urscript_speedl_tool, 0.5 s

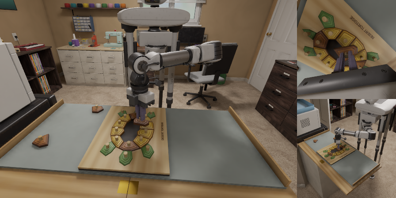R -29 356 495, 1 100 0, 73 -1 -68, 13. Base. Camera 449, 0 48 88, 100 -1 0

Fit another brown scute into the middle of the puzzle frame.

speedl(in_tool([-0.039, -0.066, 0.035, 0.00, 0.00, -0.40]), a=5)
rq_move(255)
set_base([0.000, 0.000, 0.000])
